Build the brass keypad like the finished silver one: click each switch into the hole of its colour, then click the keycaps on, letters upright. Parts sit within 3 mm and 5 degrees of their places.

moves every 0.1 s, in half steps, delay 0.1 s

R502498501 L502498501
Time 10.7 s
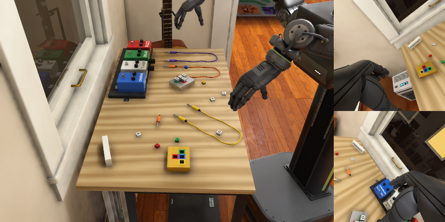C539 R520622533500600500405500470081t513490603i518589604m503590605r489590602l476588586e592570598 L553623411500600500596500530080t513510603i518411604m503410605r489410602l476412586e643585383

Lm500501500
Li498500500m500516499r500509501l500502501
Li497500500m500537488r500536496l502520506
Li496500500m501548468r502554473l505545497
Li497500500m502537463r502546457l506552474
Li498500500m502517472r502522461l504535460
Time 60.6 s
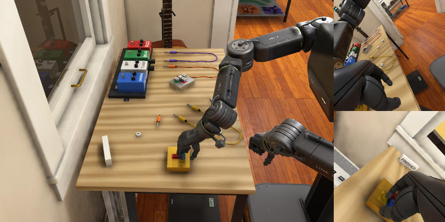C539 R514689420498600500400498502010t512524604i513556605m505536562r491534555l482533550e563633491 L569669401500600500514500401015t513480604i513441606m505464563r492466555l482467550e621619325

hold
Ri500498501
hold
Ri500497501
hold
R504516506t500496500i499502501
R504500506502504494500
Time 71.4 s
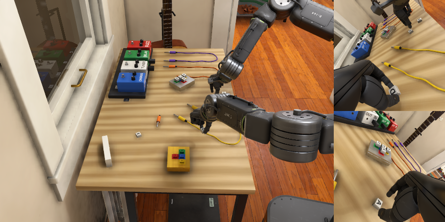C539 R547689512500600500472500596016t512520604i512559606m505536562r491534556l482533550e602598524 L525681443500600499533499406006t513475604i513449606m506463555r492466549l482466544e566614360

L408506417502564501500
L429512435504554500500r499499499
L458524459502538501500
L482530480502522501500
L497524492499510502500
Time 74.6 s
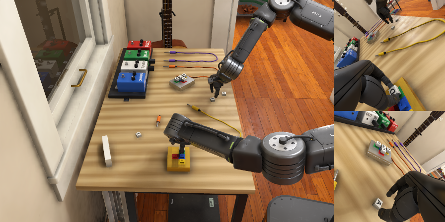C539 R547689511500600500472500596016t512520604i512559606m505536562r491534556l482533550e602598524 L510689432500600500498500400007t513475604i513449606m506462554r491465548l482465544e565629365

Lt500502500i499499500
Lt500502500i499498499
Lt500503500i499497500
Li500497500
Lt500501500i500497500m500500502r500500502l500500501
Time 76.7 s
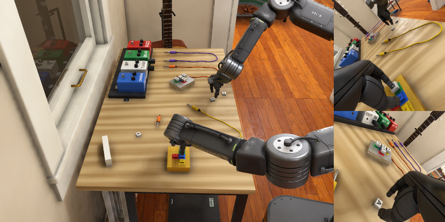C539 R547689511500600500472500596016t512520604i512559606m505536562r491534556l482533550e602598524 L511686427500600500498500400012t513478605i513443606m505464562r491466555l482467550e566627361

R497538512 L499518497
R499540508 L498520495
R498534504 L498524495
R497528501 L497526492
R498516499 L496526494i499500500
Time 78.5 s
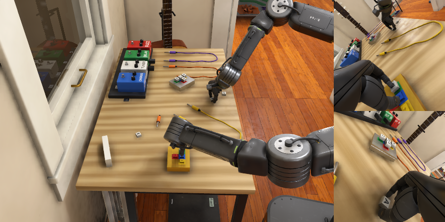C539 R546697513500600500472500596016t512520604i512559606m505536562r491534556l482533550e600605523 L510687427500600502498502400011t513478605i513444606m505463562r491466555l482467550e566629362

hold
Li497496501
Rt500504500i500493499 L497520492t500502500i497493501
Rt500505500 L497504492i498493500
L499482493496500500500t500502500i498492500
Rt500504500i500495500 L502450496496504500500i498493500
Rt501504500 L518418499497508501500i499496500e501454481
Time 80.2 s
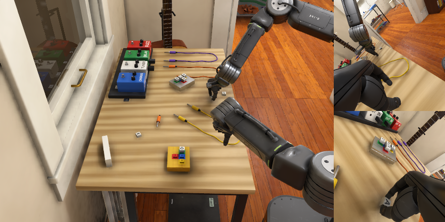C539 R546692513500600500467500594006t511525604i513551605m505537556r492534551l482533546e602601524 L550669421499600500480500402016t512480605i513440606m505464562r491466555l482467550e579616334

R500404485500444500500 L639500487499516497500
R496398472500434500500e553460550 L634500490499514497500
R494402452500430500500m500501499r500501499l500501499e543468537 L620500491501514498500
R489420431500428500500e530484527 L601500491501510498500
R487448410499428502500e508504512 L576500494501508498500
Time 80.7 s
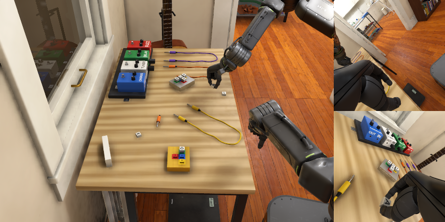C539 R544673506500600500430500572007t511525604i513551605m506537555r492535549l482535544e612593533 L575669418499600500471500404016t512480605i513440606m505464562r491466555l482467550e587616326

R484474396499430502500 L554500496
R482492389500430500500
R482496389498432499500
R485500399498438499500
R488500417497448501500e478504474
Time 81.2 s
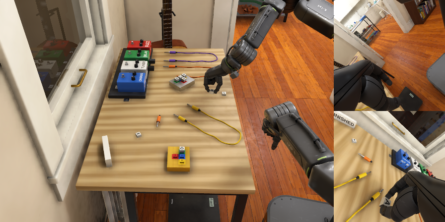C539 R540670487501600501406500535007t511525604i513551605m506538555r492535549l482535544e609594531 L582669417500600500469500405016t512480605i513440606m505464562r491466555l482467550e589616324

R491500436497460501500
R496500457499474502500
R499500476
R499500491500494500500
R501500498
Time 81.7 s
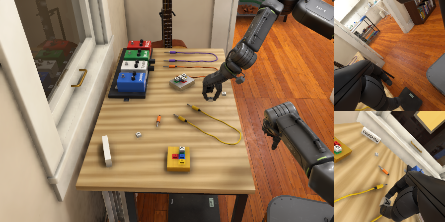C539 R538670476500600501401500513007t511525604i513551605m506538555r492535549l482535544e606594527 L582669417500600500469500405016t512480605i513440606m505464562r491466555l482467550e589616324

hold
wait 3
R504500502
R507498503
hold
R506498502
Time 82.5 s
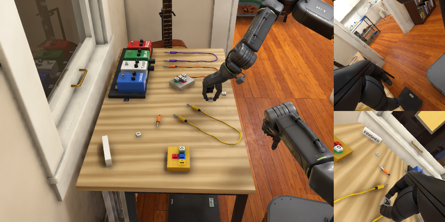C539 R538670477500600500401500512007t511525604i513551605m506538555r492535549l482535544e606595527 L582669417500600500469500405016t512480605i513440606m505464562r491466555l482467550e589616324

hold
hold
B503497504
B512490514
B525481529
B538473541
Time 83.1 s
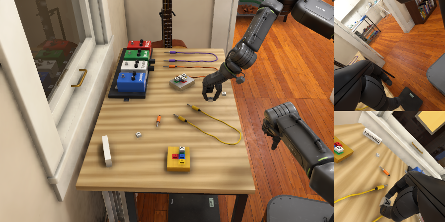C539 R536670476500600501400500510007t511525604i513551605m506538555r492535549l482535544e599595529 L580669417499600501471500404016t512480605i513440606m505464562r491466555l482467550e589616326

R494504509498500499500 L495502507 B545467549
B546466550
B540470545
B530478535
B517487520
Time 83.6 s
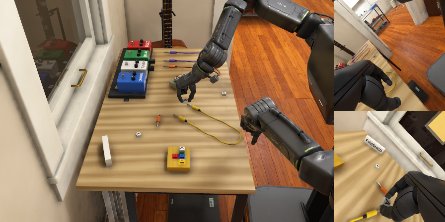C539 R510671475501600500400501494007t511525604i513551605m506538555r492535549l482535544e566594536 L564669424500600500487500401016t512480605i513440606m505464562r491466555l482467550e590616333

hold
hold
L504498500500502500500
hold
hold
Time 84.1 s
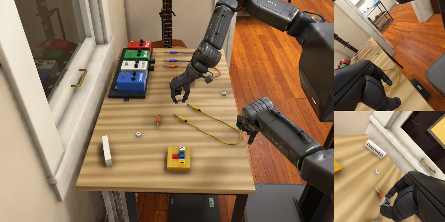C539 R509670472500600500400500491007t511525604i513551605m506538555r492535549l482535544e564594536 L564669423500600500489500401016t512480605i513440606m505464562r491466555l482467550e589616334

hold
hold
hold
hold
R502500501
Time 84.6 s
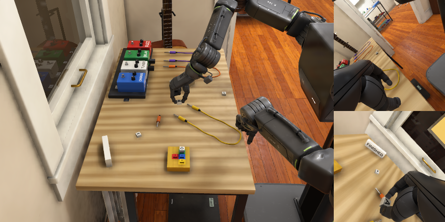C539 R508670473500600500400500491007t511525604i513551605m506538555r492535549l482535544e564595536 L563669423500600500488500401016t512480605i513440606m505464562r491466555l482467550e589616334

hold
hold
hold
R504500491500492500500
R505504478500482500500
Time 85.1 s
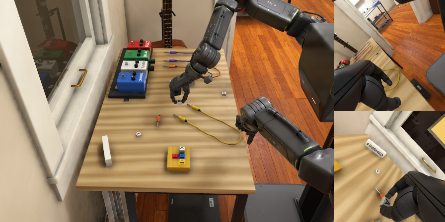C539 R508670472500600500400500491007t511525604i513551605m506538555r492535549l482535544e564595536 L563669423500600500488500401016t512480605i513440606m505464562r491466555l482467550e589616334

R505506461499470502500
R506510448499460502500
R506512433499448502500
R507514425500440500500e483514463
R507516419500436500500e481514456
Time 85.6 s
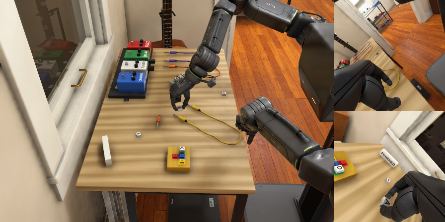C539 R509673462500600500407500463007t511525604i513551605m506538555r492535549l482535544e561597532 L563669423500600500488500401016t512480605i513440606m505464562r491466555l482467550e589616334

R508516417500434500500e481516451
R509516415497434501500e480522449
R509516415497434501500e479534450
R508516417497434501500
R508516417498434499500
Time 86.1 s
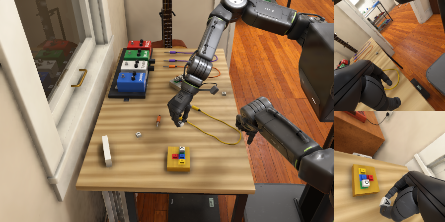C539 R509676445500600501433500426007t511525604i513551605m506538555r492535549l482535544e557602522 L563669423500600500488500401016t512480605i513440606m505464562r491466555l482467550e589616334

R508516417498434499500t501507498i501492497r500501499
R508516417497434501500
R508518417499434502500
R507520419499434502500
R507522429499440502500
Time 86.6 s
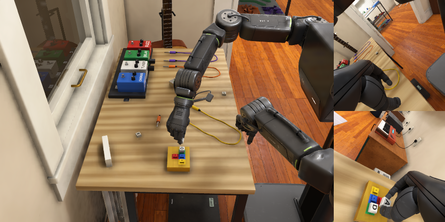C539 R510679429500600501468501405007t511525604i513551605m506538555r492536548l482535544e554615514 L563669423500600500488500401016t512480605i513440606m505464562r491466555l482467550e589616334

R506524442497448501500
R506528464497464501500
R505530483
R504524495
hold
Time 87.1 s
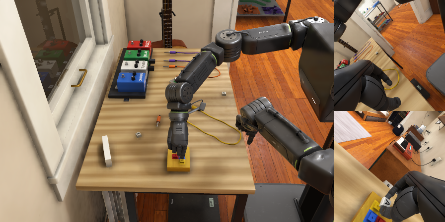C539 R510686419500600500497500400007t511525604i513551605m506538555r492536548l482535544e554629500 L563669423500600500488500401016t512480605i513440606m505464562r491466555l482467550e589616334

hold
hold
hold
R504502502500504500500
R504506502500508500500
R504510502e499498497
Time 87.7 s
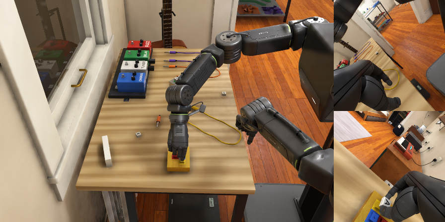C539 R510687419500600500495500400007t511525604i513551605m506538555r492536548l482535544e554629500 L563669423500600500488500401016t512480605i513440606m505464562r491466555l482467550e589616334

R503512503500506500500
R503512503
R504510502
R504508502
R502508501
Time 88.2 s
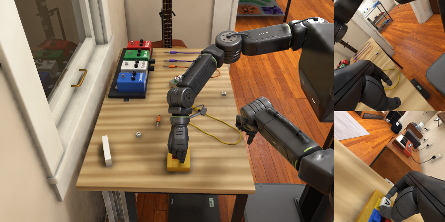C539 R510689419500600500493500400007t511524604i513551605m506538555r492536548l482535544e554629500 L563669423500600500488500401016t512480605i513440606m505464562r491466555l482467550e589616334

hold
R501502503
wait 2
Rt501504499i501497499
Rt500499500i500499500
Ri500501500
Rt500498500i500501500
Rt500498500i500502500
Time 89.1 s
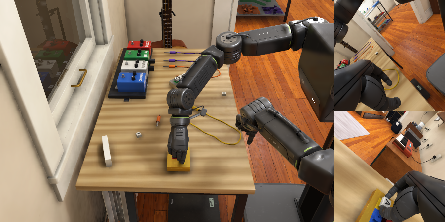C539 R510690419500600500493500400009t512523604i513552605m506538555r492536548l482535544e554630499 L563669423500600500488500401016t512480605i513440606m505464562r491466555l482467550e589616334

hold
R504492502
R504480502t500498500
R501472507i500501500m500500501r500500501l500500501
R502474516t501500500i500502500m500499504l500499503
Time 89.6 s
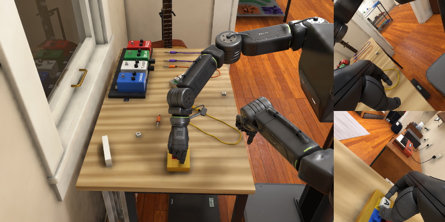C539 R510688419500600500493500400012t511521604i513553605m506538555r492536548l482535544e554629500 L563669423500600500488500401016t512480605i513440606m505464562r491466555l482467550e589616334

R503482525m500500504r500497503
R502490531i500502500m500501503r500499503
R502496527i499501500m500501503l500499503
R501502518i499501500r500500502
hold
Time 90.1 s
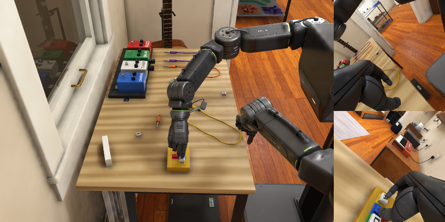C539 R510686424500600500493500400013t512522604i513556605m506538560r492535552l482533548e554627505 L563669423500600500488500401016t512480605i513440606m505464562r491466555l482467550e589616334

Rm500500501r500500502l500500501
Rr500500502
Rm500500501
Rr500500502l501500501
Rm500499501
hold
R501504503
R501510503m499500501
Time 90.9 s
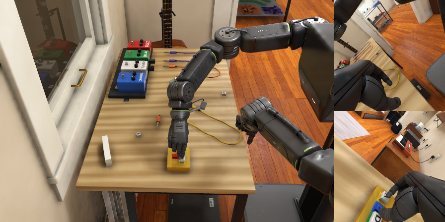C539 R510687424500600500493500400012t512522604i512556605m506537562r492534555l482533550e554628505 L563669423500600500488500401016t512480605i513440606m505464562r491466555l482467550e589616334

R498516504
R497520507
R497524507i500501501
R496526509
hold
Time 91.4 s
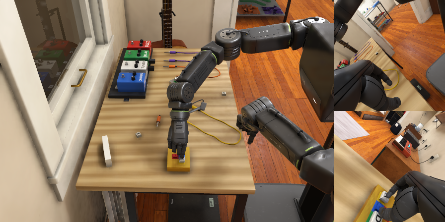C539 R510687424500600498493498400012t512522604i513555604m505537562r492534555l482533550e554629505 L564669423500600500489500401016t512480605i513440606m505464562r491466555l482467550e589616334

hold
Ri499502502
hold
Ri499503502
hold
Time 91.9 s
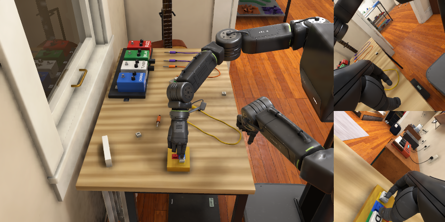C539 R510687424500600498493498400012t512522604i513555605m505537562r492534555l482533550e554630505 L564669423500600500488500401016t512480605i513440606m505464562r491466555l482467550e589616334

R497516507t500498501i499506501 L497500512
R497500507506504500500i498507501e498484499 L495502528
R496472509504512500500t500497500e497460512 L494506552
R495438513504524502500t500496500i498507500 L494510578
R492408529502534501500i499503500 L497512602
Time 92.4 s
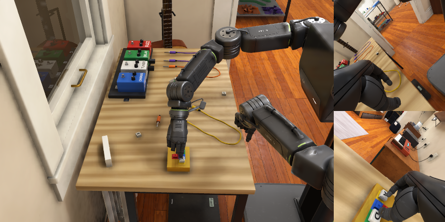C539 R509686425500600499490499401016t513521604i512561606m505537563r492534555l482533550e554628506 L562670428500600500488500401016t512480605i513440606m505464562r491466555l482467550e585616336

R486394555502542501500t500499500i500498499 L500512623
R474410586500548500500i501497499 L499514636e389492608
R460442613500552500500 L494516642e394494623
R452474629500552500500e518454587 L493518646e405498634
R449490637500552500500e522466584 L493518646e418504637
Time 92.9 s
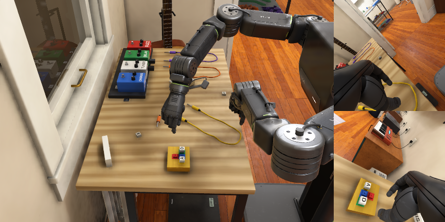C539 R503669442500600500456500410017t512519604i513560605m505537563r492534555l482533550e556610522 L562673455500600499488499401016t512480605i513440606m505464562r491466555l482467550e562614361

R448496639500552500500t500501500e524474579 L493516644
R450496639500552500500e523476570 L495516645
R450498639500552500500e526478564 L495516645
R448498639500552500500 L493518644
R451500631500548500500 L492518641
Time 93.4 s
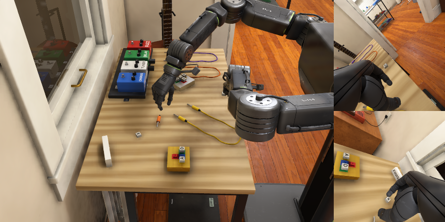C539 R494669467500600499430499429016t513520604i513559605m505537563r492534555l482533550e560605535 L561676481501600499488499401016t512480605i513440606m505464562r491466555l482467550e552615384

R457500616502544501500 L492518641
R466500594502536501500 L494518642
R474498569502528501500 L494518642e512568630
R485498543502518501500 L495526630e523590619
R493498523 L496536606e531606599
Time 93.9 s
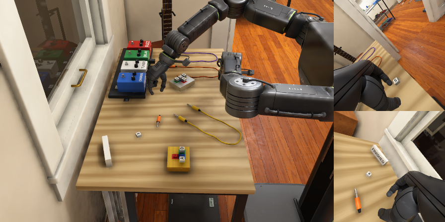C539 R487669489500600499413499450016t513520604i513559605m505537563r492534555l482533550e565604543 L560680510500600499488499401016t512480605i513440606m505464562r491466555l482467550e551621412

L496544574e532596569
L497546540e527578541
R503498497500500500500 L498538516
L500524504
hold
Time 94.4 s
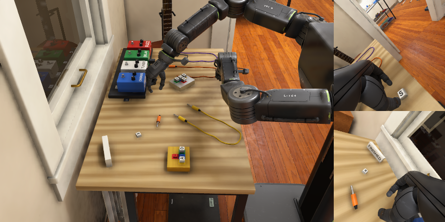C539 R486669491499600500412500453016t513520604i513559605m505537563r492534555l482533550e565604544 L560688523500600500488500401016t512480605i513440606m505464562r491466555l482467550e557638426

hold
hold
L502500496
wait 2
R502498494
hold
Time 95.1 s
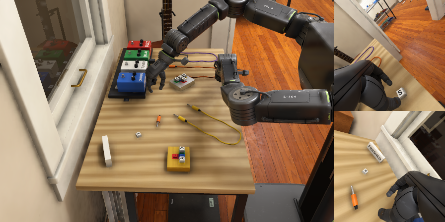C539 R486669491500600500412500452016t513520604i513559605m505537563r492534555l482533550e565604544 L560689523500600500488500401016t512480605i513440606m505464562r491466555l482467550e557640426

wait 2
R503498497
L503498499
hold
L503500499
L504512502
L504526506500498500500e511526509
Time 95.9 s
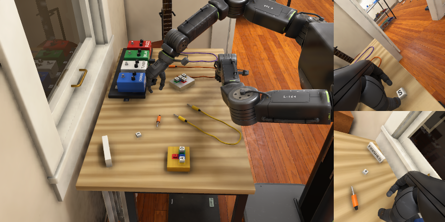C539 R486669490500600500412500452016t513520604i513559605m505537563r492534555l482533550e565604544 L560689523500600500488500401016t512480605i513440606m505464562r491466555l482467550e557640426

L504536506e518542509
L503538503
L504532502
L503526499
hold
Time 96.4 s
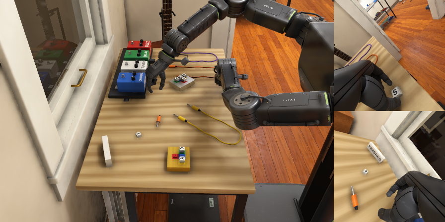C539 R486669490500600500412500452016t513520604i513559605m505537563r492534555l482533550e565604544 L560696524500600500489500401016t512480605i513440606m505464562r491466555l482467550e560646427

hold
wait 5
L502498496
hold
hold
hold
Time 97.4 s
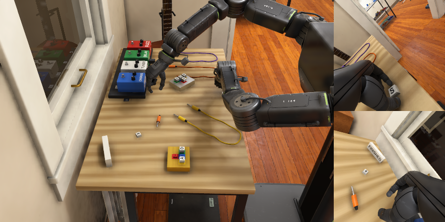C539 R486669490500600500412500452016t513520604i513559605m505537563r492534555l482533550e565604544 L560697524500600500489500401016t512480605i513440606m505464562r491466555l482467550e560647427

Lt500497500i500505500
Lt500495500i500507500
Lt500495500i500507500
Lt500495500i500508500
Lt500495500i501508500
Lt500499500i500504499
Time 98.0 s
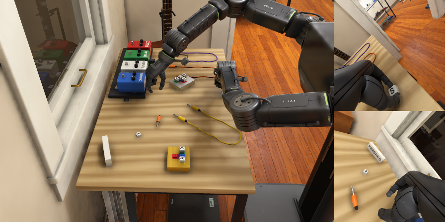C539 R486669490500600500412500452016t513520604i513559605m505537563r492534555l482533550e565604544 L560697524500600500489500401007t513475605i513447606m505464562r491466555l482467550e560647427

Lt500494498i501507497m500500499r500500499l500500499
Lt501491497i502509496m501500497r500500497l501500498
Li501508497
Lt501489498i501509498m500500497l501500498
Lt501491498m500500497r500500498l500500498
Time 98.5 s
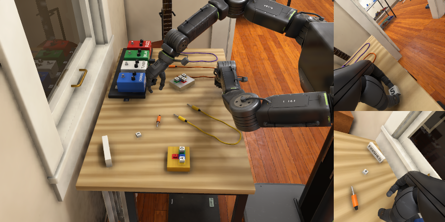C539 R486669490500600500412500452016t513520604i513559605m505537563r492534555l482533550e565604544 L560697524500600500489500401006t513475605i513449605m506463560r491466553l482467548e560647427

Lt501491498r500500498
hold
Lm500500497r500500498l501499498
hold
hold
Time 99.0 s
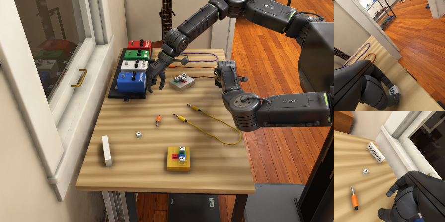C539 R486669490500600500412500452016t513520604i513559605m505537563r492534555l482533550e565604544 L560697524500600500489500401006t513475605i513449606m506463555r492466550l482466545e560647427

R502500496 L503496497
R496504483 L503482497m500499499r500499499l500499499
R489510468 L502462496500496500500
R481518447e471514445 L496438488500484500500
R473524429e465520427 L491422475500472500500
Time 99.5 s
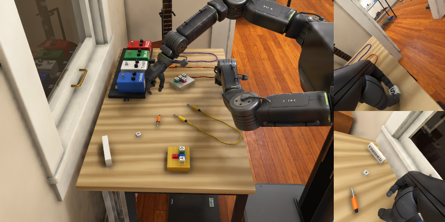C539 R485670486500600500412500452016t513520604i513559605m505537563r492534555l482533550e563605540 L560693523500600500492500400007t513475605i513449606m506462554r492466549l482465544e559645426

R463532410e460530406 L477424445500458500500r500499499
R458538397 L464436414500450500500
R456544391 L452460390500446500500
R456548391 L446478379500446500500
R464554408 L443492373500444500500
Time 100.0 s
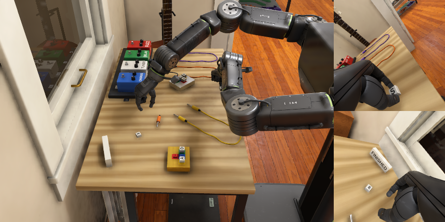C539 R476677470500600500412500452016t513520604i513560605m505537563r492534555l482533550e556611525 L553682510500600500520500402007t513475605i513449606m506462554r492465548l482465544e554639415

R473556429 L442498371500444500500
R485554457 L442500371500444500500
R494544478 L442502371498444499500e513500393
R500528494 L442502371498444499500e517496399
R503514499 L442502371497444501500
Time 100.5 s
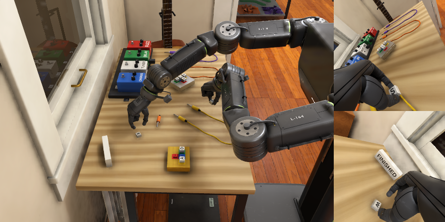C539 R471688458500600500412500452016t513520604i513560605m505537563r492534555l482533550e553624507 L539681483500600501559500419007t513475605i513449606m506462554r492465548l482465544e554640388

L442500371497444501500
L442500371498444499500e529492413
L442500373498444499500e527474418
L442500373498444499500e527468423
L442500373497444501500e527460429
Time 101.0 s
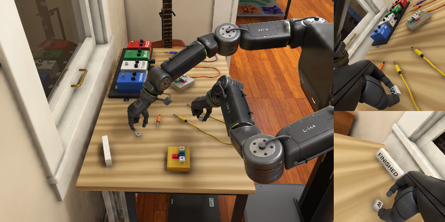C539 R471689458500600500412500452016t513520604i513560605m505537563r492534555l482533550e554625507 L528681460500600500583500445007t513475605i513449606m506462554r492465548l482465544e558639373

L443500373500444500500e529462434
L443498373499444502500e530470441
L445500376500444500500e529476449
L450504389498450499500e521474463
L459510410498458499500e514478476
